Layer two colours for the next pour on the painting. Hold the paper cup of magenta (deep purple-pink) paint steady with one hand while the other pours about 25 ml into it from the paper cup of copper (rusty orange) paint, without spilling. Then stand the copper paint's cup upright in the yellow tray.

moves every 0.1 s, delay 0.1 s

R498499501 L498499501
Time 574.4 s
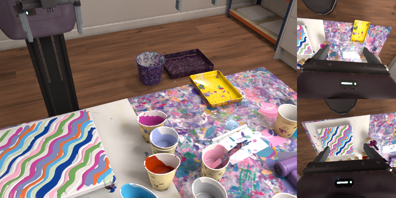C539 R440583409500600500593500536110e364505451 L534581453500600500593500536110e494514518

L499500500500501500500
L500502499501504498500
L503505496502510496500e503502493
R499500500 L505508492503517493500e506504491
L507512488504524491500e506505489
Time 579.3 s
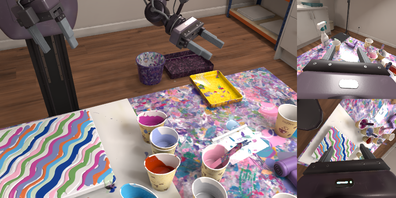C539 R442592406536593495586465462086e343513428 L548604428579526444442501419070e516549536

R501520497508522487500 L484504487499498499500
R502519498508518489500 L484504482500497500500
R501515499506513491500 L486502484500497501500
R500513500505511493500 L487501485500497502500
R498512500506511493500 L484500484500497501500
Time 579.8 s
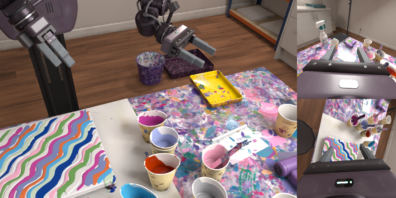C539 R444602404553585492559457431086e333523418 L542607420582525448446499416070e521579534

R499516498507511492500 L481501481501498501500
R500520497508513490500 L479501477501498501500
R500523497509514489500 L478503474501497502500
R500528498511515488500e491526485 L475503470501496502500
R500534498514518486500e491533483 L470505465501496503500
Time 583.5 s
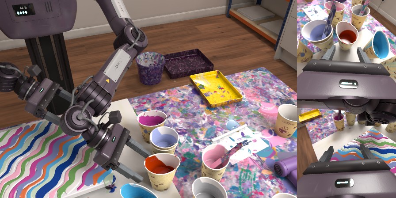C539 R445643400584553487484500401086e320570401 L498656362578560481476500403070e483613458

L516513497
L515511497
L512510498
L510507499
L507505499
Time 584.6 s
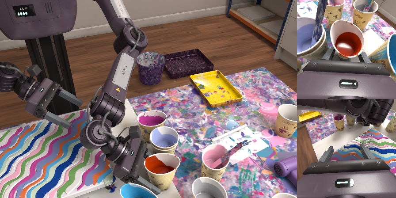C539 R445643400584553487484500401086e320570401 L508664359578560481476500403070e483613457

hold
L500499501500500500495
hold
L500499501500500500495
hold
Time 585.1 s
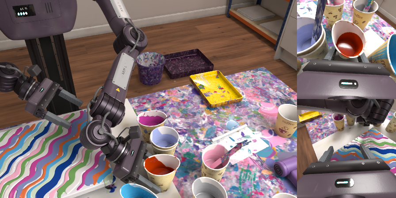C539 R445643400584553487484500401086e320570401 L508664359578560481476500403061e483613457

hold
L500499502500500500495
L500499502500500500495
L500499501500500500505
hold
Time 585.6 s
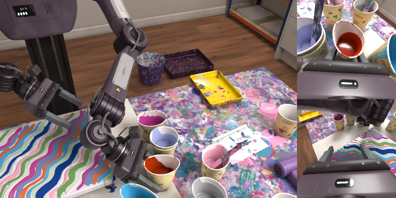C539 R445643400584553487484500401086e320570401 L508664359578560481476500403058e483613457

L500499501500500500505
L500499502
L500499502499500500505
hold
hold
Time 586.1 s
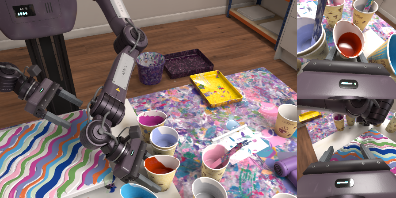C539 R445643400584553487484500401086e320570401 L508664359578560481476500403056e483613457

L500499501500500500505
hold
hold
hold
hold
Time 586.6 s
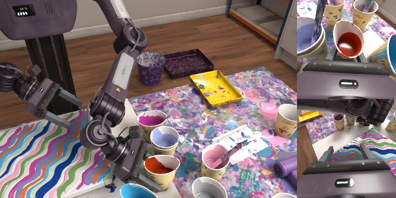C539 R445643400584553487484500401086e320570401 L508664359578560481476500403056e483613457

hold
L500499501500500500505
hold
hold
hold
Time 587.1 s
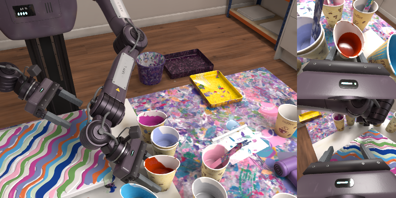C539 R445643400584553487484500401086e320570401 L508664359578560481476500403055e483613457

hold
Le499494495
Le498491493
Le497491493
Le496490492
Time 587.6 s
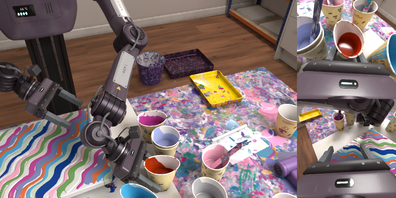C539 R445643400584553487484500401086e320570401 L508664359578560481476500403055e483611455

L499498502
L497496501e496495495
L494492501e496496495
L491486500
R500499501 L489480499
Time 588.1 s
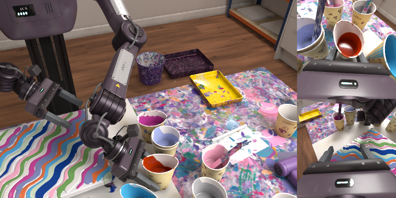C539 R445644400584553487484500401086e320570401 L506662359578560481476500403055e482608453

L488474499
L488468500
L490463500500500500500
L492458500
L492455500
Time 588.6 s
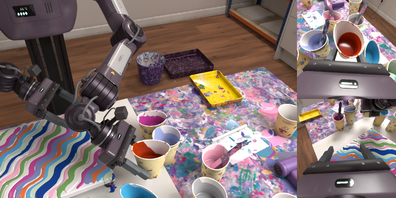C539 R445643400584553487484500401086e320570401 L500645357577560481476500403055e482607452

L493457502500502500500
L495464505500505500500
L499474510501508500500
L502485515501512500500
L505492519501515500500
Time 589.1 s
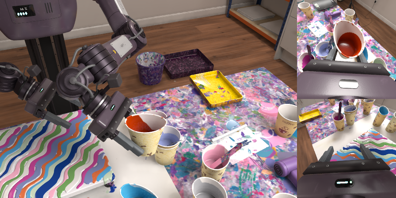C539 R445643400584553487484500401086e320570401 L498627359575561475468500405055e483608453

L506496520501516500500
L506498521501517500500
L505499522501518500500
L505498522502518500500
L505498522502518500500
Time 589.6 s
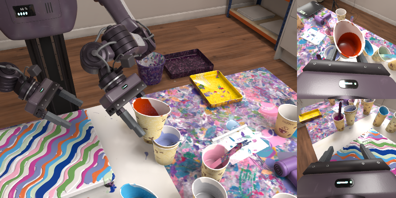C539 R445643400584553487484500401086e320570401 L501625371562561451437502422055e491620469

L504499522501517500500
L504499522501517500500
L505498522501518501500
L504498522502518501500
L504498523502518500500e518497528
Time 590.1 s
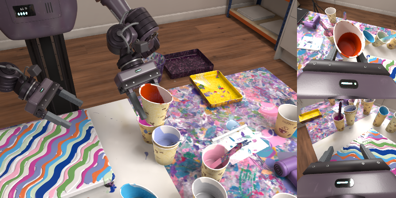C539 R445643400584553487484500401086e320570401 L503625383542563434414503449055e495628484

L504498523501518500500e529487537
L504498523501518501500e533481541
L504498523501518501500e530477543
L504498523501518501500e527473544
L503498523501518501500e523470544
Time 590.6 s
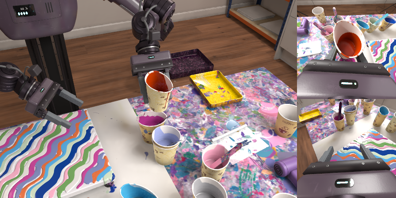C539 R445643401584553487484500401086e320570401 L506624396517565426402504481055e508621505

R502499501 L503498524501518500500e518468542
R507499502 L504498524501518500500e511473536
R516499503 L503498524501518500500
R527499504 L503498524501518501500
R536500505 L504499524502517500500
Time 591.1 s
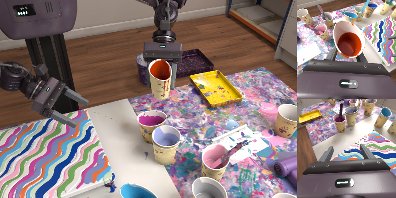C539 R451643401584553487484500401086e324570399 L507624409490567426401504517055e516607526

R543500506e545503493 L504502522503516499500e504484512
R544499507e546503495 L502505518505513498500e509472510
R540498507e541505498 L501509514508509495500e512463504
R530498505e532505500 L500512510510505493500
R517498503 L500512505509502492500
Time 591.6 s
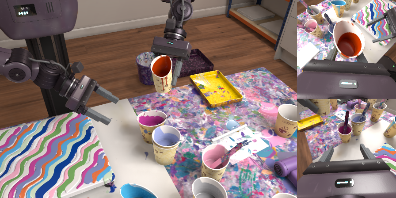C539 R472644405584553487484500401086e347573397 L509627418476574437408504540055e519595533

R509498502 L501512504509500493500e507484487
R505499501 L501513504509499493500e504502480
R502499501 L501515504511500491500e502515471
L500518503513501490500e502514465
L498515501512501490500e504498470
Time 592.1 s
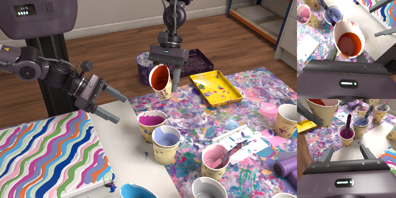C539 R479643406584553487484500401086e353573397 L510636420488588455410510543055e522590524

L498510500510500491500e505486476
L498505500506500494500e503487483
R499499501 L498503501504500497500e501492487
L499502501
L499500501500500499500
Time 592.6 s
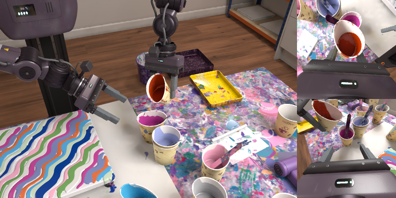C539 R479643405584553487484500401086e353573397 L510641420499595468412514545055e524585513

hold
hold
L499498500
hold
R498499500
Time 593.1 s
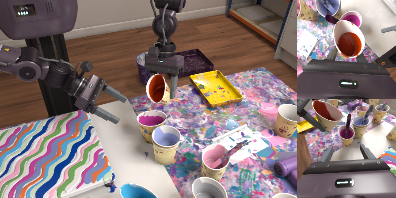C539 R479643405584553487484500401086e353574397 L510641420499595468412514545055e524585513

R497499500
hold
hold
hold
R503503500 L499499501501500500500e500498495
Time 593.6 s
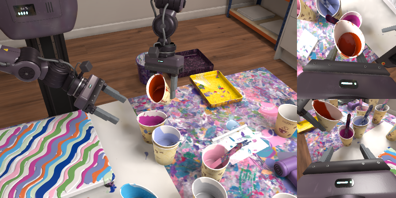C539 R478643405584553487484500401086e353574397 L510641420499595468412515545055e524585513

R507507499 L499499501501500499500e501494496
R512513498 L499499501502500498500e501492493
R517518498 L499499502503500497500e501489491
R520518498 L498499501504500497500e501485488
R520517497 L499500501505500496500e501484487
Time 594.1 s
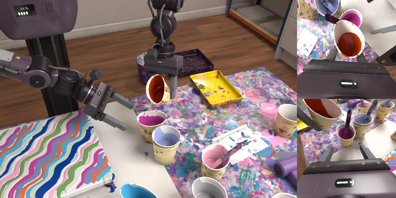C539 R485650404584553487484500401086e359578398 L510641420502596472412515545055e524581511

R519514497 L499499501505500496500e500484484
R518512498 L499499502505500496500
R516511498e511507506 L499499502505500496500e498482485
R514510498e517511508 L499499502505500496500e496478485
R513507498e515509508 L500497501505500495500e496481484
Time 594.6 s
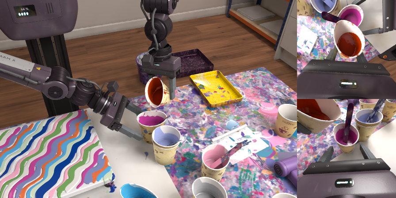C539 R496659402584553487485500401086e370585402 L510642421509598482413517547055e524572504

R510506499e513507507 L499499503505500495500e496484484
R506505500 L500499502504500496500e496486487
R504502500 L500499501504500497500
L499499501503500498500e497493490
Le498494495
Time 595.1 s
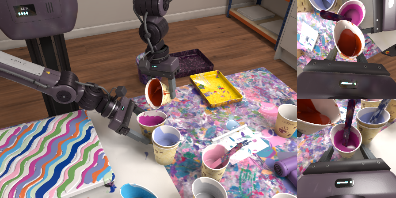C539 R501662402584553487484500401086e376588405 L511641421516598490415519549055e523564497

L498498501500500499500
R499499500
hold
R499499501500500500495
hold
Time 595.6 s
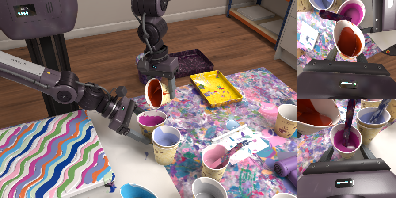C539 R501662402584553487484500401086e376588405 L511641421517598491415520549055e522562496

hold
hold
R498499500500500499495
hold
R499499501500500500495
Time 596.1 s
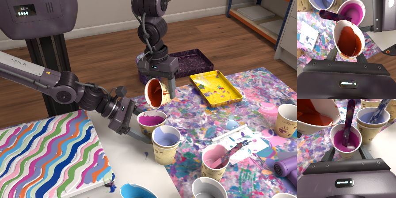C539 R501662402584553487484500401076e376588405 L511641421517598491415520549055e522562496

hold
R499499500500500500495
hold
R498499500500500500495
R499499501
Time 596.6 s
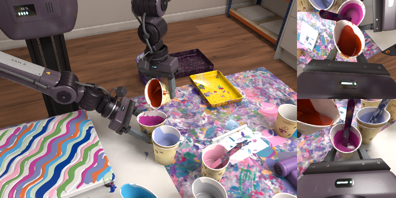C539 R501662402584553487484500401063e376588405 L511641421517598491415520549055e522562496

R499499501500500500495
hold
R499499501500500500495
R499499501500500500505
R499499501499500500505
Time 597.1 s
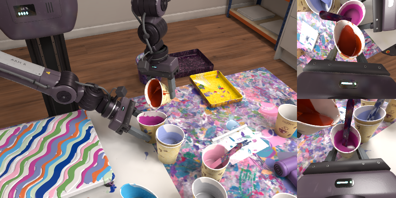C539 R501662402584553487484500401060e376588405 L511641421517598491415520549055e522562496

R499499501499500500505
R499499501500500500505
hold
hold
R499499500500500499505
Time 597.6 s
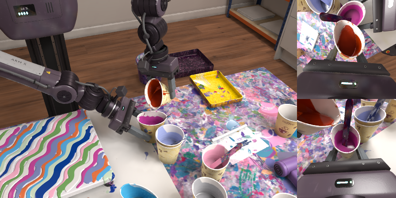C539 R501662402584553486484500401058e376588405 L511641421517598491415520549055e522562496

L497499500
R498499500500500500500
hold
R499499501500500500505
R499499501
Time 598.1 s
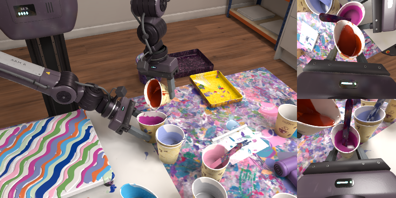C539 R501662402584553487484500401057e376588405 L510642421517598491415520549055e522562495

hold
hold
hold
hold
hold
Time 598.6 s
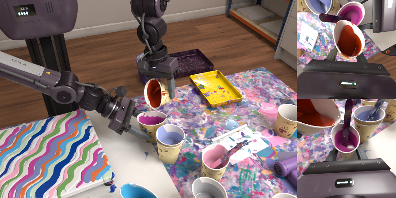C539 R501662402584553487484500401057e376588405 L510642421517598491415520549055e522562495

hold
hold
hold
hold
hold
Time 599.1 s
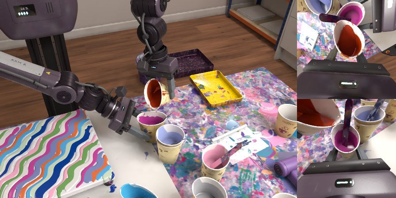C539 R501662402584553487484500401057e376588405 L510642421517598491415520549055e522562495

hold
hold
hold
hold
hold
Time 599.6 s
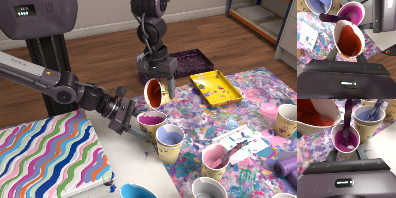C539 R501662402584553487484500401057e376588405 L510642421517598491415520549055e522562495

hold
hold
hold
hold
hold
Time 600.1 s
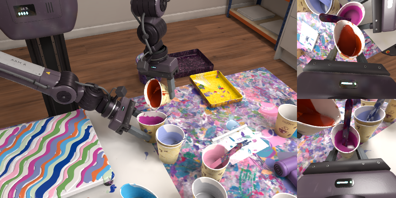C539 R501662402584553487484500401057e376588405 L510642421517598491415520549055e522562495

hold
hold
hold
L498497501503500498500e495489489
L499494501506500496500e489477479
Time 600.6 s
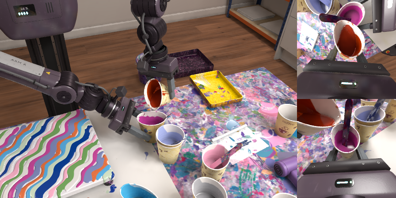C539 R501662402584553487484500401057e376588405 L510642421517598492415519549055e522562495

L499491500508500494500e486475475
L499491501508500493500e483475474
L499493501506500495500e486482480
L500495501503500497500e491490488
L500497501502500498500e494494492
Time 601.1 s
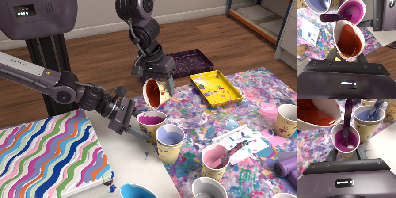C539 R501662402584553487484500401057e376588405 L510638421527596504417521551055e515550485

Le495495494
L498498501
hold
hold
hold
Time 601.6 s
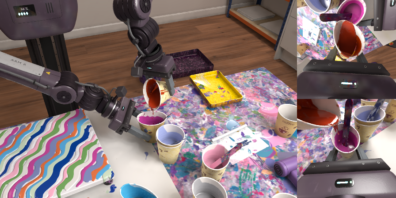C539 R501662402584553487484500401057e376588405 L511638421528596505417521552055e514548483

L498498500501500499500
Le494495492
L498497501502500498500
L499497501e493492493
hold
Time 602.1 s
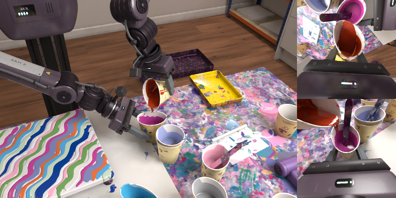C539 R501662402584553487484500401057e376588405 L510637421530595507417522552055e512546481

hold
hold
L499498501501500499500
L498497501e493495492
L498497500501500499500e491492492
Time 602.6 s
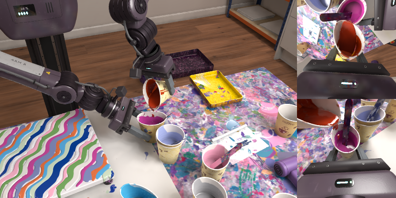C539 R501662402584553487484500401057e376588405 L511637421531595509418522552055e511544480

L499497500501500498500e492494492
L499498501501500499500e495498494
hold
hold
hold
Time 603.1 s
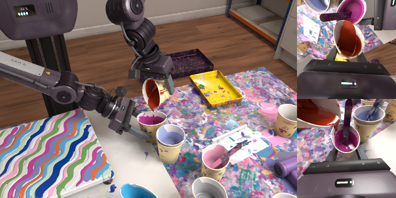C539 R501662402584553487484500401057e376588405 L510636421532594510418522553055e508541478

L499498500501500499500
L498496500502500498500e490495489
L498497500502500498500e491494491
hold
hold
